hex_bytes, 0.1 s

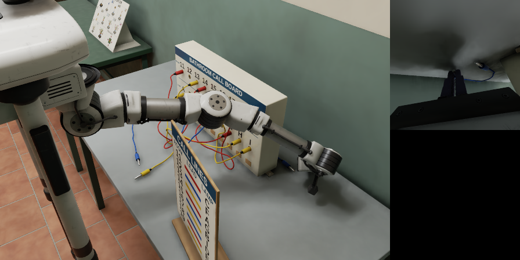R 382 861 914, 6 73 68, -100 0 9, 5. Base. Camera 885, -1 60 80, 100 2 0

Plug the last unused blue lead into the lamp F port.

89C7F374D842872854FFF800800800
